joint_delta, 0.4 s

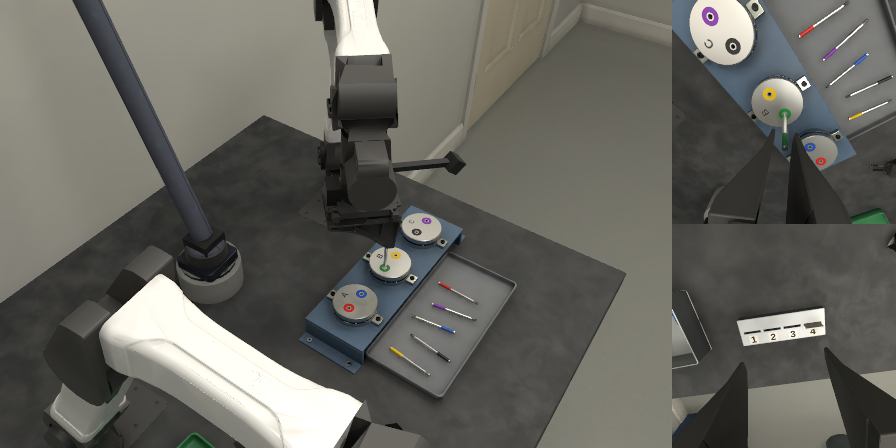R joints 0 28 71 84 89 0, 399 -294 118, -4 2 -100, 0 100 2, 75. L joints 53 -4 109 76 90 -87, 244 127 120, -1 0 -100, 65 -76 0, 18. Camera 529 -473 780, -38 61 -69, 85 53 0

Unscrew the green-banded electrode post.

L500460537500500261499
